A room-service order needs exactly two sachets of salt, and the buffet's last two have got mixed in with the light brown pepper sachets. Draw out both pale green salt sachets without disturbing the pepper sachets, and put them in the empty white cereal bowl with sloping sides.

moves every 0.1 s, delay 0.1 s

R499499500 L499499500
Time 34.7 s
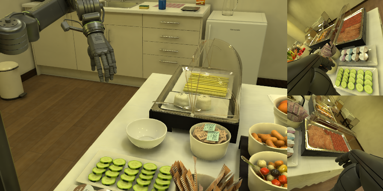C526 R401578380500600500545500410081t513490603i518589604m503590605r489590602l476588586e327502374 L466577448500600500456500590081t513510603i518411604m503410605r489410602l476412586e427534538

Lm500501500
Li498500500m500516499r500509501l500502501
R498500501 L498499501i497500500m500537488r500536496l502520506
Li496500500m501548468r502554473l505545497
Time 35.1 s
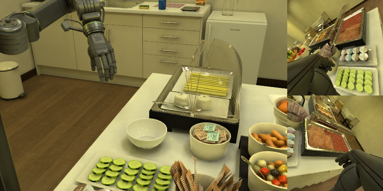C526 R401578380500600500545500410081t513490603i518589604m503590605r489590602l476588586e327502374 L466577448500600500456500590081t513510603i517411604m503419605r489415603l476414587e427534537

Li497500500m502537463r502546457l506553474
Li498500500m502518471r502523460l504535460
hold
Lm500502494l500499485
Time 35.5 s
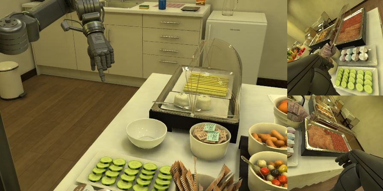C526 R401578381500600500545500410081t513490603i518589604m503590605r489590602l476588586e327502374 L466577448500600500456500590061t513510603i513411604m505463567r491467561l482468559e427534538

Li500501500m500500496r500499496l500500496
L502501501t500494501i500506501l500500498
L506503502500499500500t500491499i499511497
L516506504500497499500t500489495i500514490
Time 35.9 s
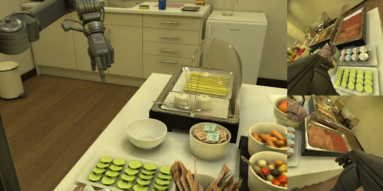C526 R401578380500600500545500410081t513490603i518589604m503590605r489590602l476588586e327502374 L467577448500600500456500590056t513508604i513415605m505463563r491466556l482467551e427534538

L527511506499495499500t500487489i500513487
L539516508499492498500t500489491i500506495
L549520509499489498500t500489498i500507500m500500499r500500499l501500499
L555523511499486497500t500499497i500501498m499500500r500501500l501500500
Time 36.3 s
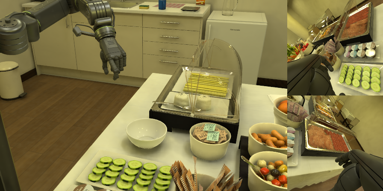C526 R401578381500600500545500410081t513490603i518589604m503590605r489590602l476588586e327502374 L477581450501600499449501586034t513492595i513430595m505463562r491466556l482467550e429534537

L558524512499484497500t500498497i500500499m499500500r500501500
L559524512499483496500t500490497i501509498m500500499r500500499l500500499
L559524512499482496500t501480495i502519495m501500497r500500497l500500498
L559524512499481496500t500502498i500498497m501500500r500499500l500500501e525510484
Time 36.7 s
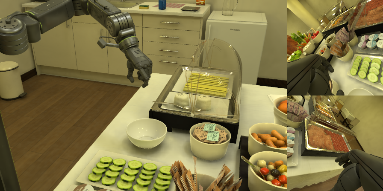C526 R401578380500600500545500410081t513490603i518589604m503590605r489590602l476588586e327502374 L498590454503600498434504575024t513486593i513436594m505463562r491467555l482467550e437535532

L559524512498480496500t500508498i499492498r500500501l500500501
L559524512498480496500t499513500i498486500m500500502
L559524512499481496500
L559525511499482496500
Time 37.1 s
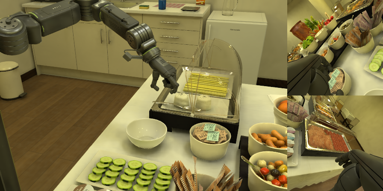C526 R401578381500600500545500410081t513490603i518589604m503590605r489590602l476588586e327502374 L520599458507600497419507557029t513489591i513432591m505463562r492466555l482467550e446538526

L559525511499483496500t500501500
L556528511499485496500
L553532511499486496500
L546535509499489497500
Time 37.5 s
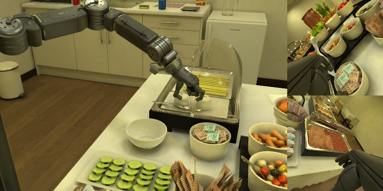C526 R401578380500600500545500410081t513490603i518589604m503590605r489590602l476588586e327502374 L541609462511599498409511541031t513490591i513430591m505463562r492466555l482467550e456545517

L536537507
L525531505500497498500
L514523503
L507513503
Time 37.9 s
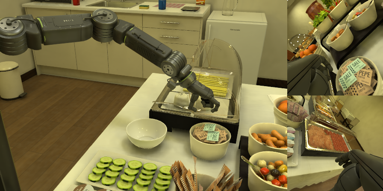C526 R401578380500600500545500410081t513490603i518589604m503590605r489590602l476588586e327502374 L554621464512599498407512533031t513491591i513430591m505463562r492466555l482467550e463553505

hold
hold
hold
hold
hold
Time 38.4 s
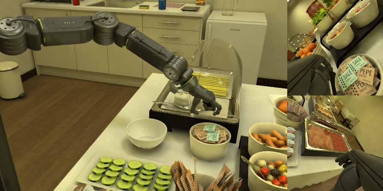C526 R401578380500600500545500410081t513490603i518589604m503590605r489590602l476588586e327502374 L555624465513599498407513533031t513491591i513430591m505463562r492466555l482467550e464555503

hold
L496498500
hold
L497498500
hold
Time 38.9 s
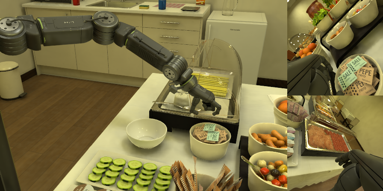C526 R401578380500600500545500410081t513490603i518589604m503590605r489590602l476588586e327502374 L554624465513599498407513533031t513491591i513430591m505463562r492466555l482467550e464555503

hold
L500500498
L501503496
L504507493
L507512491
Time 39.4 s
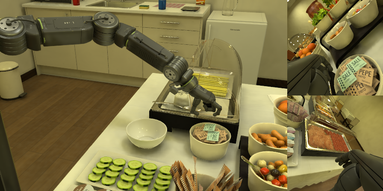C526 R401578381500600500545500410081t513490603i518589604m503590605r489590602l476588586e327502374 L555625464513599498407513533031t513491591i513430591m505463562r492466555l482467550e465555502

L508516491500499500500
L506517493
L503515496
L501511499
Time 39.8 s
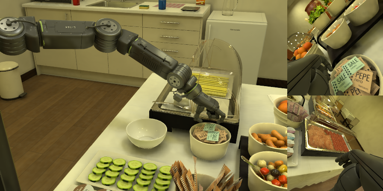C526 R401578380500600500545500410081t513490603i518589604m503590605r489590602l476588586e327502374 L558631461513599498406513533031t513491591i513430591m505463562r492466555l482467550e467560496

L500508500
L499505501
L499503500
hold
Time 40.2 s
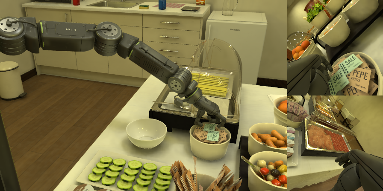C526 R401578381500600500545500410081t513490603i518589604m503590605r489590602l476588586e327502374 L559634461513599498406513532031t513491591i513430591m505463562r492466555l482467550e468562494

L498499500
Lt500498499i500503500
Lt501496499i501505500
Lt501495499
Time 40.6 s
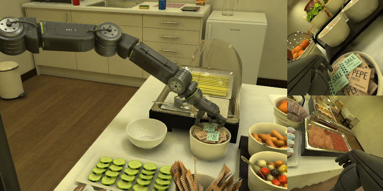C526 R401578380500600500545500410081t513490603i518589604m503590605r489590602l476588586e327502374 L559634460513599498406513532030t513490591i513431591m505463562r492466555l482467550e468562493

Lt501495500i501505500
Li500505500
Lt500497500i500505500
Lt500498500i500505500
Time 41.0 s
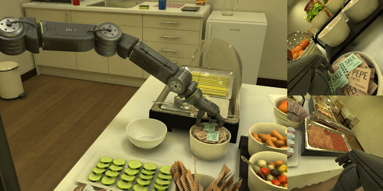C526 R401578380500600500545500410081t513490603i518589604m503590605r489590602l476588586e327502374 L559634460513599498406513532021t514484590i514438591m505463562r492466555l482467550e468562493

Lt500502500i500500501
Lt500499500i501503499m500500499r500500499l500500499
Lt500497499i501503498m500500497r500500497l501500498
Lt500496499i501505498
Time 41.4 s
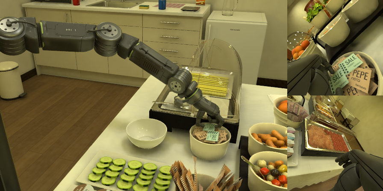C526 R401578380500600500545500410081t513490603i518589604m503590605r489590602l476588586e327502374 L559634461513599498406513532021t514485591i514439592m505463562r492466555l482467550e468562493

Lt500496499m500500497l501500498
Li500506499m500500497r500500498l500500498
Lr500500498
Lm500500497r500500498l500500498
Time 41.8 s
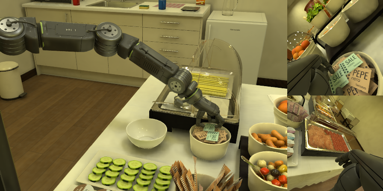C526 R401578380500600500545500410081t513490603i518589604m503590605r489590602l476588586e327502374 L559634461513599498406513532021t514484591i514439592m505463558r492467552l482467547e468562493

hold
Lm500500498r500499498l501499498
hold
hold
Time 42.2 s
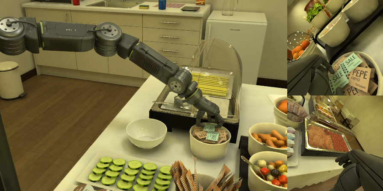C526 R401578380500600500545500410081t513490603i518589604m503590605r489590602l476588586e327502374 L559634461513599498406513532021t514484591i514439592m505463555r492466550l482467545e468562493

hold
Li501506498m500499499r500499499l500499499
hold
hold
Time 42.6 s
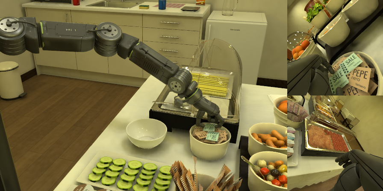C526 R401578380500600500545500410081t513490603i518589604m503590605r489590602l476588586e327502374 L559634461513599498406513532021t514484591i514439592m505463554r492465549l482466544e468562493

L498495500
L498492500
L498487500
L497483501
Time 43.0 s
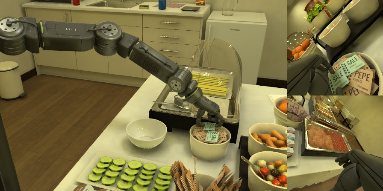C526 R401578380500600500545500410081t513490603i518589604m503590605r489590602l476588586e327502374 L559633460513599498406513532021t514484591i514439592m505462554r492465548l482465544e467562494

L492476501
L486472502
L472477502500500501500
L459486504501500501500
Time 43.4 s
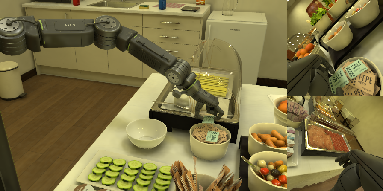C526 R401578380500600500545500410081t513490603i518589604m503590605r489590602l476588586e327502374 L556625461513599498406513532021t514484591i514439592m505462554r492465548l482465544e466558499

L446494505501500502500e481478538
L438498505501501503500
L434501506501501504500
L434504506502500504500
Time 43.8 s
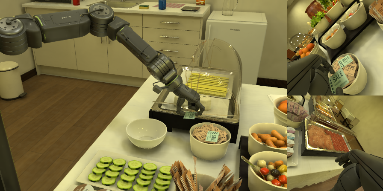C526 R401578381500600500545500410081t513490603i518589604m503590605r489590602l476588586e327502374 L538623462511599500406511533021t514484591i514439592m505462554r492465548l482465544e460549512

L435510506502500504500
L438516505501500504500
L446521505
L455521504501500503500
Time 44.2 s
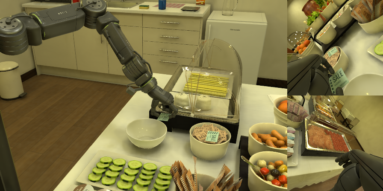C526 R401578380500600500545500410081t513490603i518589604m503590605r489590602l476588586e327502374 L516626464508600501406507533021t514484591i514439592m505462554r492465548l482465544e452544521

L468518503
L479512502
L489506502
L494502501
